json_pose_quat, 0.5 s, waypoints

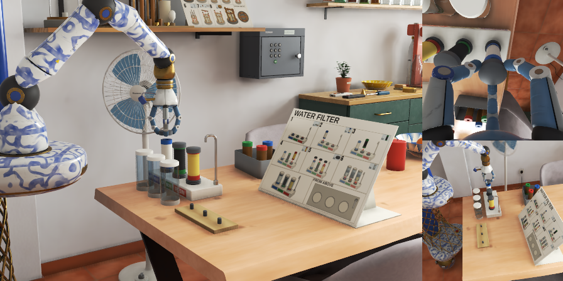R 444 301 181, 0 -1 -100, -14 99 -1, 42, tips 0 -28 146, 25 14 146, -25 14 146. Base. Camera 671 -1497 519, -4 98 -20, 100 4 0
{"arm": {"position": [0.444, 0.301, 0.181], "rotation": [0.000, -0.072, 0.997, -0.004], "gripper": 0.042, "thumb": [0.000, -0.028, 0.146], "index": [0.025, 0.014, 0.146], "middle": [-0.025, 0.014, 0.146]}, "base": [0.000, 0.000, 0.000]}

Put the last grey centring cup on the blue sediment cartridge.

{"arm": {"position": [0.445, 0.303, 0.176], "rotation": [0.003, -0.072, 0.997, -0.003], "gripper": 0.027, "thumb": [0.000, -0.018, 0.142], "index": [0.011, 0.006, 0.141], "middle": [-0.010, 0.006, 0.141]}}
